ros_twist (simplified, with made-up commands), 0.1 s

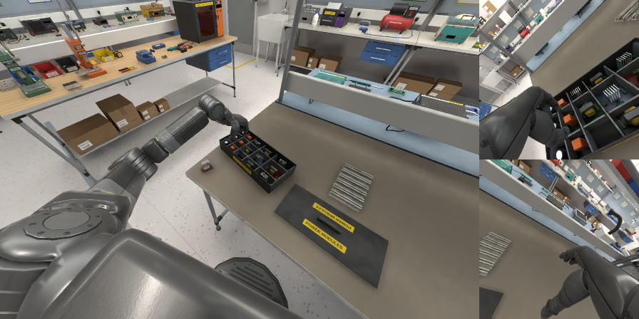R 381 -424 1173, 0 0 -100, 88 -48 0, 96, tips 15 -12 123, 21 106 124, 4 106 125, -13 107 122, -28 104 102. L 572 249 933, 4 -2 -100, -90 44 -4, 21, tips 15 -22 124, 15 -72 126, 7 -43 73, -10 -40 63, -22 -40 57. Base. Head 23 49. Camera 70 30 1423, 59 26 -76, 40 -92 -1

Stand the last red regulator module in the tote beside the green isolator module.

right_twist: {linear: {x: 0.000, y: 0.000, z: 0.000}, angular: {x: 0.00, y: 0.00, z: 0.00}}
right_gripper: {position: 0.096}
right_thumb: {thumb_x: 0.000, thumb_y: 0.000, thumb_z: 0.000}
right_index: {index_x: 0.000, index_y: 0.000, index_z: 0.000}
right_middle: {middle_x: 0.000, middle_y: 0.000, middle_z: 0.000}
right_ring: {ring_x: 0.000, ring_y: 0.000, ring_z: 0.000}
right_little: {little_x: 0.000, little_y: 0.000, little_z: 0.000}
left_twist: {linear: {x: -0.205, y: 0.116, z: 0.012}, angular: {x: 0.09, y: 0.02, z: -0.22}}
left_gripper: {position: 0.023}
left_thumb: {thumb_x: 0.000, thumb_y: 0.000, thumb_z: 0.000}
left_index: {index_x: 0.000, index_y: 0.000, index_z: 0.000}
left_middle: {middle_x: 0.000, middle_y: 0.000, middle_z: 0.000}
left_ring: {ring_x: 0.000, ring_y: 0.000, ring_z: 0.000}
left_little: {little_x: 0.000, little_y: 0.000, little_z: 0.000}
cmd_vel: {linear: {x: 0.000, y: 0.000}, angular: {z: 0.00}}
head: {pan: 0.00, tilt: 0.00}
